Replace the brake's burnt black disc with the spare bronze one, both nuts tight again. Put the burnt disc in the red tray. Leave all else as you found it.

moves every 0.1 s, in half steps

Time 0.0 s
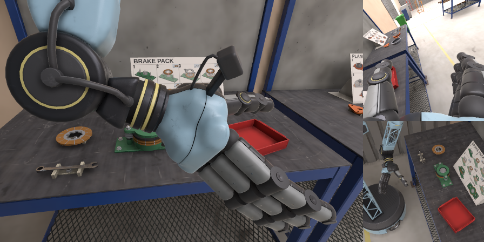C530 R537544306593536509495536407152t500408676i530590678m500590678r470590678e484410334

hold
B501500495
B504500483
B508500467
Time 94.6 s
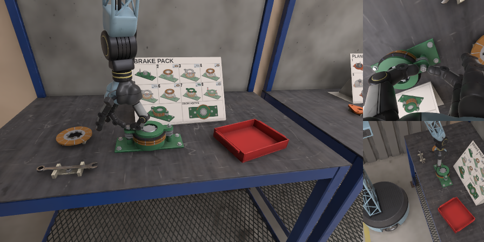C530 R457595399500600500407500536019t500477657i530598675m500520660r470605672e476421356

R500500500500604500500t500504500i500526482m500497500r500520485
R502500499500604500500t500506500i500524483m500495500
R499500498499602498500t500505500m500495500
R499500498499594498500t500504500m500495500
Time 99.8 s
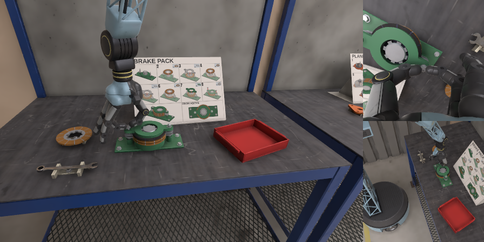C530 R457595399500600500422500437007t500484657i530595675m500514660r470603673e491427350

R500500500500464500500
hold
hold
R500498500
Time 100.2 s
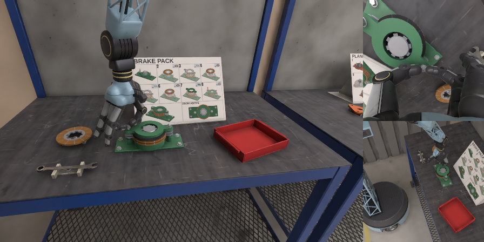C530 R457595399500600500433500425007t500484657i530595675m500514660r470603673e493428349

R500496500
R500492500
R500490500e506494494
R500488500e506494494
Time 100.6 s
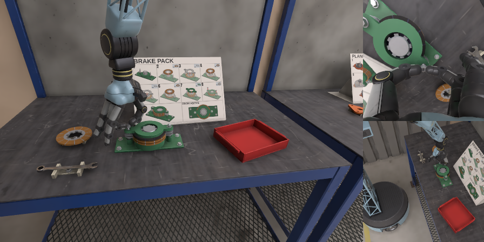C530 R457594399500600500433500426007t500484657i530595675m500514660r470603673e493427349

R500488500e504492495
R498488501e503492496
hold
hold
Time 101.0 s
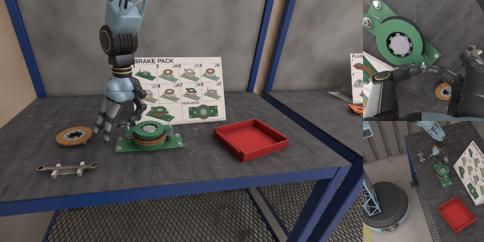C530 R457592399500600500433500426007t500484657i530595675m500514660r470603673e494426348

hold
R505484493
R514472481498500501500t500503498i500499501m500494497
R532474455497500504500t500502499m500495498
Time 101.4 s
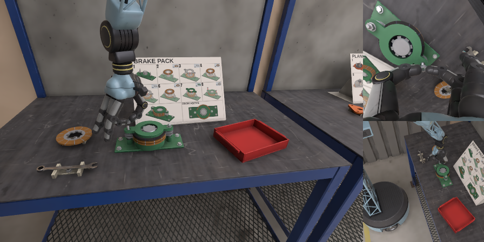C530 R459588397500600499433499426007t500484657i530595676m500514660r470603673e495423347

R550490430494500506500i500501500
R560500416492500507500i500503499m500496498r500507496e566490447
R562502415492500507500t500502499i500505498r500508495e569494443
R559502417494500506500i500505497r500508495e564496443
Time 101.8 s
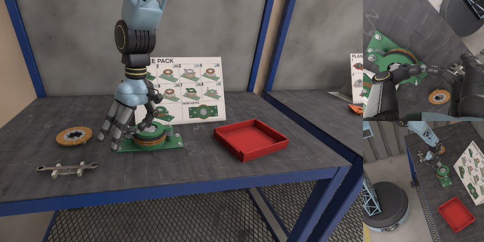C530 R471588380495600495433493426008t500483657i530598675m500515660r470608671e506420337

R555506426494500506500i500505497r500506496e555502451
R537526447i500505497r500504497e537518472
R519546473497500502500i500505498r500503497
R504564491i500504498m500497499r500503498
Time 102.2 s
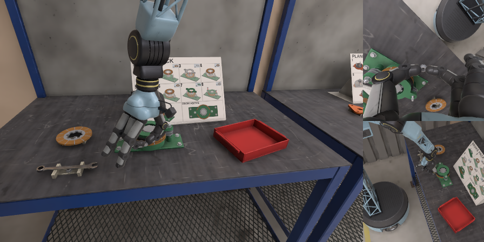C530 R477594371493599492434490426008t500483658i530605671m500515660r470610669e514422331

R502568499r500504497
R500570500
R500566500
R498554501t500501499i500502499
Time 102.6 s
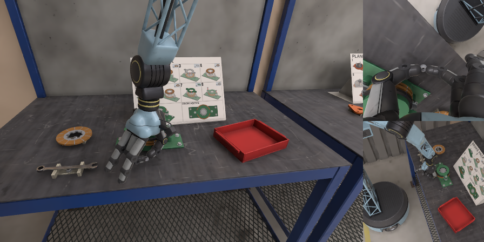C530 R477608371493599492434489426008t500483657i530606671m500515660r470611668e513434336

R500538500e497536511
R500524500
R500516500
R498508501r500504497
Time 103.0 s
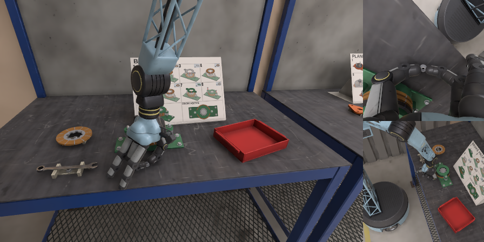C530 R477613371493599492434489426009t500483657i530608670m500515660r470611668e513440337

R497504499
hold
Rm500497499r500502499
Rt500501500m500499500r500500501
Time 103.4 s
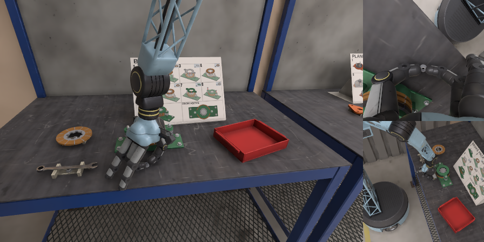C530 R477613371493599492434490426009t500483657i530608670m500515660r470614666e512440337

Rt500499500m500501500
hold
Rt500498500m500501500
Rm500501500
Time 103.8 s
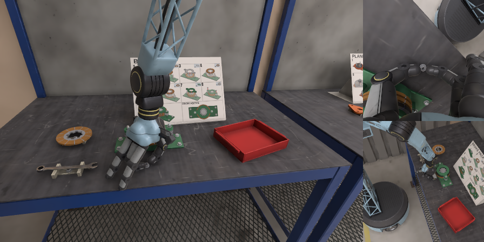C530 R477613371493599492434490426011t500481658i530608670m500516660r470612667e512440337

Rt500496500m500503500
Rt500492501i500506496m500507500r500504497
R500492500t500496500i500507495m500502499r500505496
R500474500t500496500i500506496m500502500
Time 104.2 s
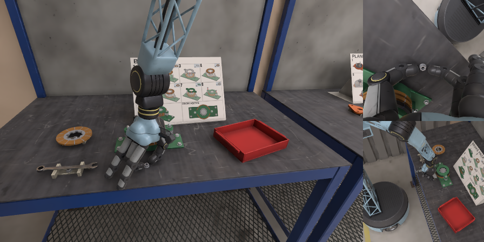C530 R477612370493599492434490426020t500476658i530613666m500520660r470615666e512439337

R500452500t500499500i500506496r500505496
R501432502t500501500i500507495
R500420500i500507494r500508493e513436470
R502414499i500506495r500505496
